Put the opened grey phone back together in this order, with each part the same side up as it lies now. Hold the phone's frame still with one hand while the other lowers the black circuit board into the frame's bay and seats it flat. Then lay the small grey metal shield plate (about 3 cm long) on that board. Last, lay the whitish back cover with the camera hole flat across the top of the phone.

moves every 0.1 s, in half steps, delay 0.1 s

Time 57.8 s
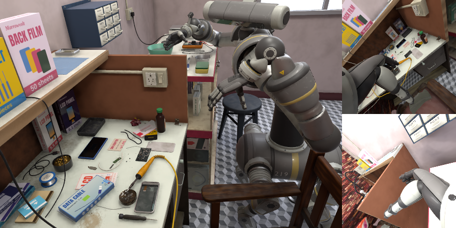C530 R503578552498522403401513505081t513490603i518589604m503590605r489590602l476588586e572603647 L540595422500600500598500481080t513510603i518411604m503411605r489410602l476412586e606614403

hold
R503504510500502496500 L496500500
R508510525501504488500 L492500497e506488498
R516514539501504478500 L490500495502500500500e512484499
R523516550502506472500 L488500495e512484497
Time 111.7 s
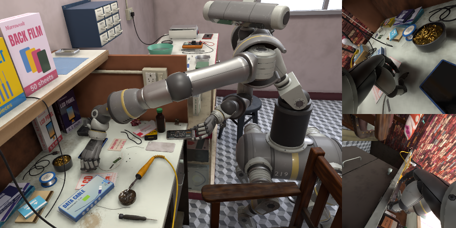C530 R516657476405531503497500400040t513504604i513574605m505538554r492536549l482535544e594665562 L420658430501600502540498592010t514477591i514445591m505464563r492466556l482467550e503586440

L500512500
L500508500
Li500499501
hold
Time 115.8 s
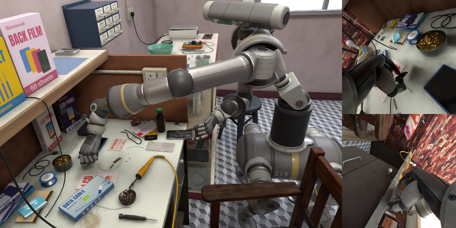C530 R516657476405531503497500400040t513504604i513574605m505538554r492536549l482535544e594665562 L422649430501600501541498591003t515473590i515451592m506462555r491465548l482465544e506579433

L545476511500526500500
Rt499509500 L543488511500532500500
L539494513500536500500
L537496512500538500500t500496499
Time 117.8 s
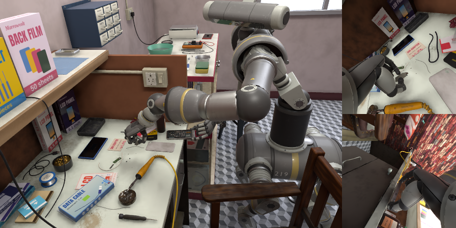C530 R516657476405531503497500400040t512504604i513574605m505538554r492536549l482535544e594665562 L463642443500600500598500482003t514473591i516452591m506462554r491465548l482465544e552582396

L533502516500536500500
L533500516500538500500
L533500518500538498500
L533502518500536500500
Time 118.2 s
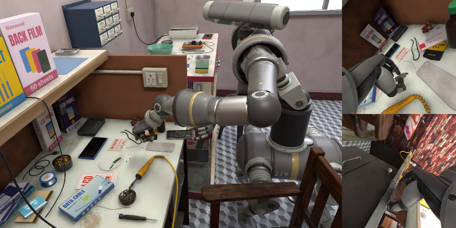C530 R516657476405531503497500400040t513504604i513574605m505538554r492536549l482535544e594665562 L471642447500600500589500455003t514473591i516452591m506462554r491465548l482465544e557585394

L533504520500536500500
L533502520500536500500
L531502520500538500500
L531504520500538498500
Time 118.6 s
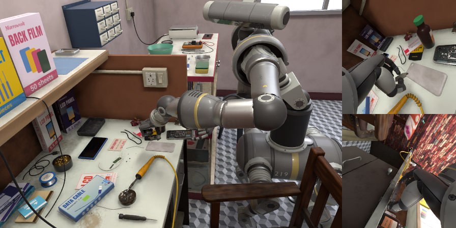C530 R516657476405531503497500400040t513504604i513574605m505538554r492536549l482535544e594665562 L478642451499600500574501433003t514473591i516452591m506462554r491465548l482465544e560586394

L531504522500536498500
L533502522500536500500
L533502522500538500500
L531502520500538500500
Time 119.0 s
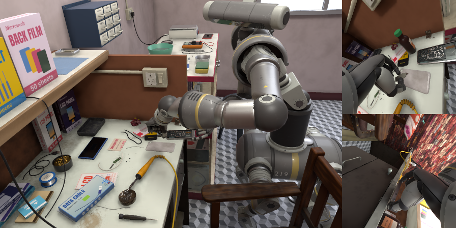C530 R516657476405531503497500400040t513504604i513574605m505538554r492536549l482535544e594665562 L485643456500600500552500415003t514473591i516452591m506462554r491465548l482465544e560587394

L531502522500536500500
L531504522500536500500
L530506526500534500500
L528508534500532500500
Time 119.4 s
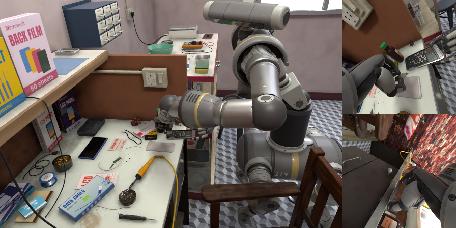C530 R516657476405531503497500400040t513504604i513574605m505538554r492536549l482535544e594665562 L492644461499600500527500404003t514473591i516452591m506462554r491465548l482465544e558586394

L526512540498530498500
L521516549498524498500
L517522555498520500500e451480519
L513532547500514500500e453488519
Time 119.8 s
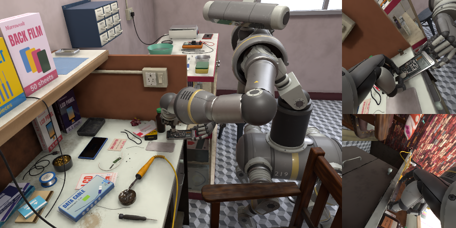C530 R516657476405531503497500400040t513504604i513574605m505538554r492536549l482535544e594665562 L497647470500600499506499400003t514473591i516452591m506462554r491465548l482465544e548581397

L508542535500508500500e459492517
L503538520e469496514
L501532508e481500509
L500522502t501494497i500504499e490502505
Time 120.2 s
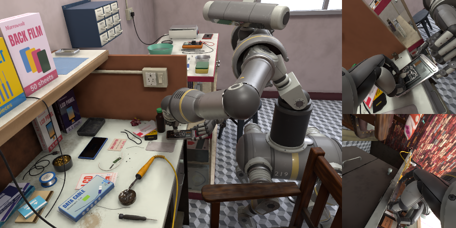C530 R516657476405531503497500400040t513504604i513574605m505538554r492536549l482535544e594665562 L498655477500600498501498400003t514473591i516452591m506462554r491465548l482465544e541580400

L500516500e494502504
L498508500e496504504
hold
hold
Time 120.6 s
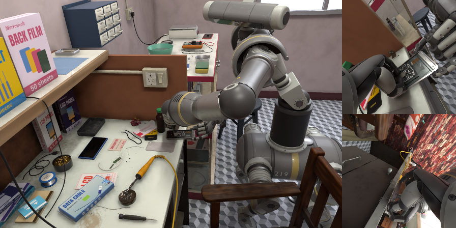C530 R516657476405531503497500400040t513504604i513574605m505538554r492536549l482535544e594665562 L498658477500600498501498400003t515472591i515451592m506462554r491465548l482465544e541580401

L502502500
Lt501496498i501504498
Lt500499499i500501499
Lt500501500i500499500
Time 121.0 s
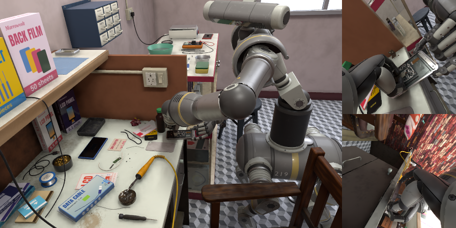C530 R516657476405531503497500400040t513504604i513574605m505538554r492536549l482535544e594665562 L498658477500600498501498400003t515472591i515451592m506462554r491465548l482465544e541580401

hold
Lt500501500i500498500
Lt500503500i500496500m500500502r500500502l500500501
Lt499506501i499493500m500501504r500500503l500500502
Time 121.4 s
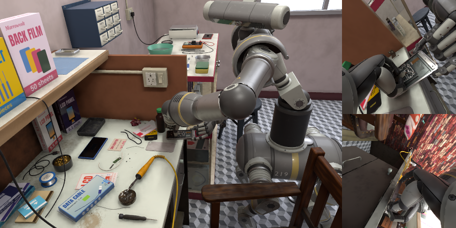C530 R516657476405531503497500400040t513504604i513574605m505538554r492536549l482535544e594665562 L498658477500600498501498400004t515473591i515450592m506462555r491465548l482465544e541580401

Lt500504500m500501506l500502504
Li499495500r500500503
Rt499509500 Lm500500504l500500502
Ll500500501
